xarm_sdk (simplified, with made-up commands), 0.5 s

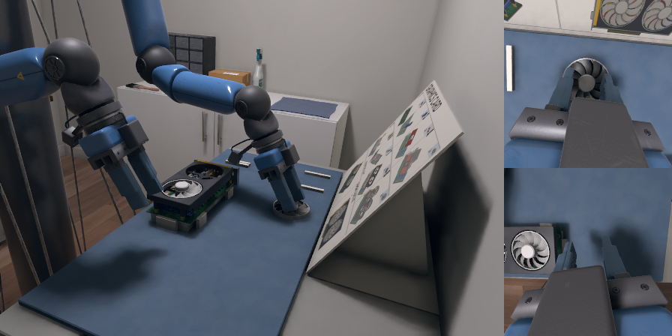R 399 -162 969, 46 8 -88, 17 -99 0, 42. L 591 82 888, 50 -4 -87, -9 -100 0, 44. Base. Camera 738 -577 1253, -32 86 -41, 93 37 6
right.set_servo_cartesian([398.8, -162.1, 969.2, -179.9, -27.9, 9.6])
right.set_gripper_position(379)
left.set_servo_cartesian([591.3, 82.2, 887.6, -179.8, -30.1, -5.3])
left.set_gripper_position(394)
base.move(0.0, 0.0, 0.0)

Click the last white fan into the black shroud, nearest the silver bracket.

right.set_servo_cartesian([398.7, -162.1, 969.5, -179.9, -27.9, 9.6])
left.set_servo_cartesian([591.5, 82.2, 887.3, -180.2, -30.0, -5.1])
left.set_gripper_position(32)
base.move(0.1, 0.0, 0.0)
